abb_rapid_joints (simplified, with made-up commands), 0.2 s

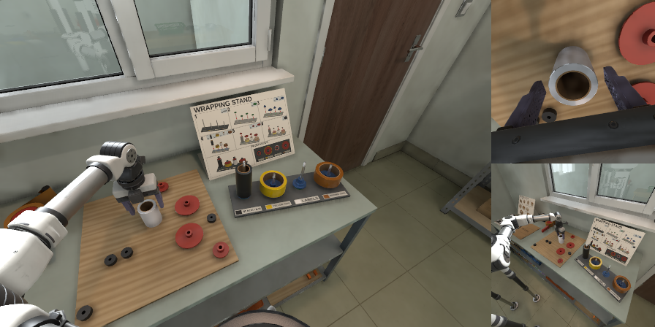R joints -95 89 94 92 90 85 153, 601 412 84, 1 -1 -100, 50 -87 1, 78. Torso joints 581. Base. Camera 252 17 659, 72 15 -67, 20 -98 0
MoveAbsJ [-95.1,89.5,94.5,92.4,90.4,85.2,152.9], v10, fine, tool0;
g_MoveTo 77.6;
Set_torso [581.0];
Set_base [0.0,0.0,0.0];

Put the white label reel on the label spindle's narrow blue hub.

MoveAbsJ [-95.0,88.1,96.0,92.1,91.8,83.6,152.9], v100, fine, tool0;
Set_base [-0.2,-0.1,0.0];
